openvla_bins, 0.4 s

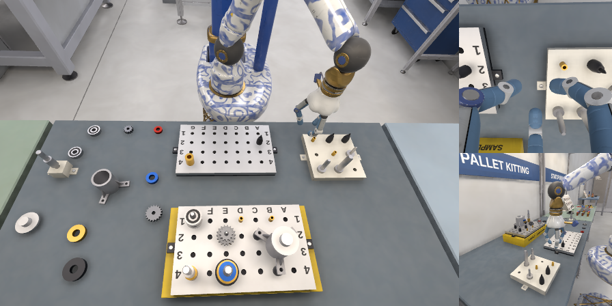R 259 -90 710, -7 52 85, 87 44 -20, 40, tips 0 -28 146, 25 14 147, -24 14 146. Base. Camera 1525, 5 -53 -85

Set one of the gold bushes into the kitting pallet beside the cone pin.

158 144 169 128 128 128 72 128 128 128 128 128 128 128 128 128 128 128 128
